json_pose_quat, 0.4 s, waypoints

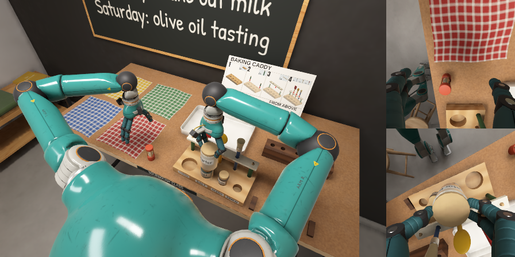R 392 7 204, -1 0 -100, 38 93 0, 53, tips 0 -35 145, 12 35 146, -12 34 146. L 380 338 145, -1 0 -100, 100 -8 -1, 126, tips 0 75 145, 12 -74 147, -12 -74 147. Base. Camera -83 -200 828, 61 35 -71, 50 -86 0
{"right": {"position": [0.392, 0.007, 0.204], "rotation": [0.005, -0.192, -0.981, 0.001], "gripper": 0.053, "thumb": [0.000, -0.035, 0.145], "index": [0.012, 0.035, 0.146], "middle": [-0.012, 0.034, 0.146]}, "left": {"position": [0.380, 0.338, 0.145], "rotation": [0.004, -0.736, -0.676, 0.002], "gripper": 0.126, "thumb": [0.000, 0.075, 0.145], "index": [0.012, -0.074, 0.147], "middle": [-0.012, -0.074, 0.147]}, "base": [0.000, 0.000, 0.000]}

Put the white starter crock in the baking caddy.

{"right": {"position": [0.400, 0.091, 0.192], "rotation": [0.006, -0.207, -0.978, -0.005], "gripper": 0.038, "thumb": [0.000, -0.005, 0.135], "index": [0.012, 0.011, 0.140], "middle": [-0.012, 0.009, 0.139]}, "left": {"position": [0.380, 0.338, 0.146], "rotation": [0.003, -0.737, -0.676, 0.001]}}
